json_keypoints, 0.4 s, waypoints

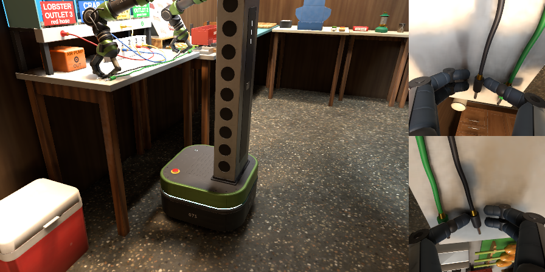R 331 -312 802, 13 -19 -97, 98 15 11, 22, tips 0 -20 128, 12 19 131, -12 19 131. L 333 374 802, 10 21 -97, -100 0 -10, 22, tips 0 20 128, 12 -19 131, -12 -19 131. Base. Camera -531 1355 1108, 35 -84 -42, -92 -39 1
{"right": {"points": [314.6, -289.8, 919.0, 310.2, -315.2, 799.9, 351.3, -309.0, 804.4], "thumb": [0.0, -19.6, 127.9], "index": [11.5, 19.2, 130.6], "middle": [-11.5, 19.4, 130.8]}, "left": {"points": [321.6, 349.6, 919.3, 312.4, 374.1, 800.3, 354.1, 374.3, 804.5], "thumb": [0.0, 19.6, 128.2], "index": [11.5, -19.3, 130.6], "middle": [-11.5, -19.4, 130.6]}, "base": [0.0, 0.0, 0.000]}

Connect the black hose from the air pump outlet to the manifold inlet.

{"right": {"points": [315.6, -289.7, 916.5, 315.8, -314.4, 797.9, 348.1, -309.5, 801.5], "thumb": [0.0, -15.4, 129.4], "index": [11.5, 14.7, 130.6], "middle": [-11.5, 14.9, 130.8]}, "left": {"points": [322.6, 349.6, 916.1, 317.7, 374.2, 797.6, 351.3, 374.3, 801.0], "thumb": [0.0, 15.9, 129.4], "index": [11.5, -14.8, 130.6], "middle": [-11.5, -14.9, 130.6]}, "base": [0.1, 0.0, 0.000]}
